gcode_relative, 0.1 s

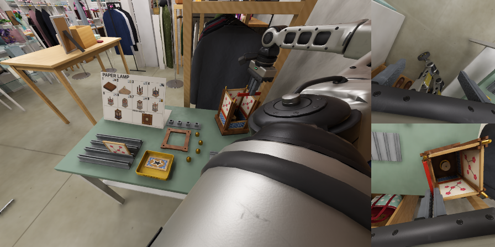R 184 -639 277, 0 0 -100, 73 -69 0, 5. L 240 400 331, 0 0 -100, 79 -62 0, 110. Base. Head -50 45. Camera 92 -62 573, 46 -54 -71, -77 -64 0

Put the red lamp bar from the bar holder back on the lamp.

T1 G91 G1 X-0.2 Y-0.1 Z-5.4 A0.0 B0.0 C0.0 S0.0
